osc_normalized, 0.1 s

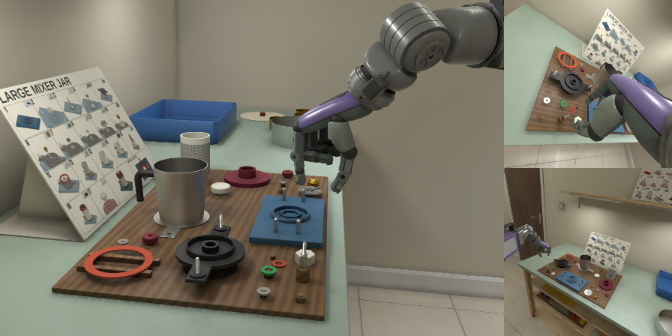R 607 232 177, 0 0 -100, 92 -39 0, 21, tips 15 18 122, 16 73 123, 6 37 87, -9 32 78, -18 32 70. Base. Camera 600 928 406, 14 -94 -30, -99 -15 2

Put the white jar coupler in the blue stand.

[0.018, -0.097, -0.139, 0.002, 0.002, -0.042, 0.58, -0.006, -0.066, 0.019, -0.010, 0.079, 0.017, 0.000, 0.002, 0.009, 0.006, 0.003, 0.011, -0.005, 0.006, 0.011, 0.000, 0.000, 0.000]
